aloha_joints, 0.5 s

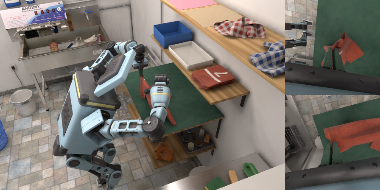R joints 144 42 -88 106 114 -101 66, 455 -184 1083, 0 4 -100, -1 100 4, 4. L joints 142 44 -85 107 -68 104 -23, 452 201 1082, 1 -1 -100, 100 0 1, 4. Torso joints 369. Base. Camera 45 -1214 2092, 21 74 -64, 95 -32 -5
[2.482, 0.772, -1.479, 1.876, -1.186, 1.815, -0.408, 0.04, 2.518, 0.739, -1.529, 1.849, 1.993, -1.755, 1.154, 0.04, 0.369, 0.000, 0.000, 0.000]

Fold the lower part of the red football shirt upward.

[2.573, 0.746, -1.412, 1.841, -1.077, 1.923, -0.362, 0.06, 2.606, 0.726, -1.458, 1.813, 2.097, -1.862, 1.190, 0.06, 0.370, 0.000, 0.000, 0.000]
